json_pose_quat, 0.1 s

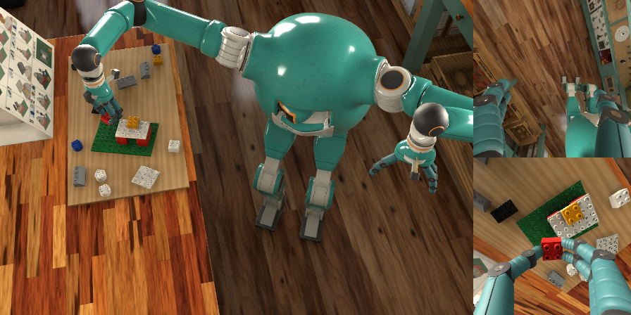R 321 -560 928, 1 4 -100, 31 95 4, 25, tips 0 -21 144, 12 21 146, -12 21 146. L 371 296 1033, 1 0 -100, 0 -100 0, 126, tips 0 75 145, 12 -74 147, -12 -74 147. Base. Camera 1152 112 2158, -53 -17 -83, -29 96 -1
{"right": {"position": [0.321, -0.560, 0.928], "rotation": [0.003, 0.158, 0.987, 0.022], "gripper": 0.025, "thumb": [0.000, -0.021, 0.144], "index": [0.012, 0.021, 0.146], "middle": [-0.012, 0.021, 0.146]}, "left": {"position": [0.371, 0.296, 1.033], "rotation": [0.000, 1.000, 0.000, 0.003], "gripper": 0.126, "thumb": [0.000, 0.075, 0.145], "index": [0.012, -0.074, 0.147], "middle": [-0.012, -0.074, 0.147]}, "base": [0.000, 0.000, 0.000]}

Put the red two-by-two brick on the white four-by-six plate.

{"right": {"position": [0.323, -0.520, 0.926], "rotation": [-0.001, 0.009, 1.000, 0.026], "gripper": 0.010, "thumb": [0.000, 0.004, 0.133], "index": [0.012, 0.000, 0.138], "middle": [-0.012, -0.001, 0.138]}, "left": {"position": [0.371, 0.296, 1.032]}}
